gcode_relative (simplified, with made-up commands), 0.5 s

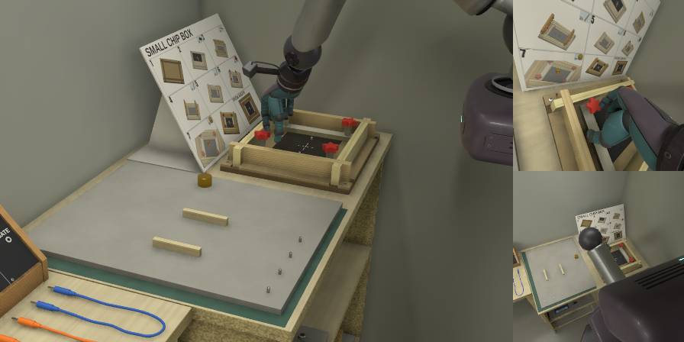R 560 -142 80, -4 5 -100, 63 -78 -6, 31, tips 15 18 125, 14 84 125, 6 43 74, -10 39 64, -21 39 59. Base. Camera 133 1230 630, 29 -86 -41, -94 -34 4

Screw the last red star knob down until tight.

G91 G1 X4.0 Y17.4 Z-0.2 A-0.2 B0.0 C7.1 S23.8
M100 (index) 1.1 -5.1 0.1
M100 (ring) 0.0 0.5 1.2
